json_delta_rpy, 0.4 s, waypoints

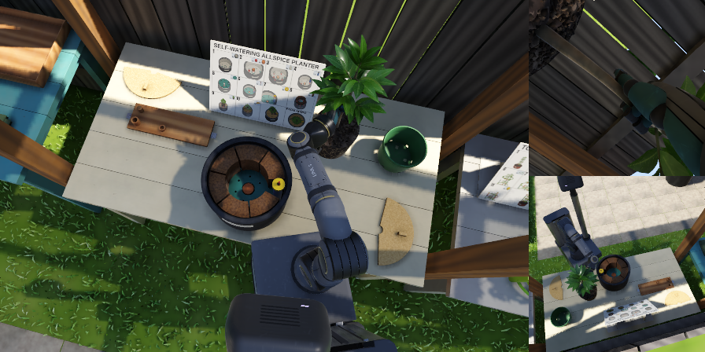R 462 -164 472, -2 -99 -13, 100 -2 3, 0, tips 54 81 66, 19 39 47, 4 38 45. Base. Camera 36 161 1395, 28 -4 -96, -14 -99 0

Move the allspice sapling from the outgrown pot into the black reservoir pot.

{"arm": {"position": {"x": -16.7, "y": 108.0, "z": 17.2}, "rotation": {"roll": 0.6, "pitch": -0.2, "yaw": 7.1}, "thumb": {"thumb_x": 0.4, "thumb_y": -0.8, "thumb_z": 0.8}, "index": {"index_x": 0.1, "index_y": 2.5, "index_z": -0.9}, "middle": {"middle_x": 0.0, "middle_y": 3.6, "middle_z": -1.8}}, "base": {"forward": 0.2, "left": 0.0, "turn_left": 0.0}}
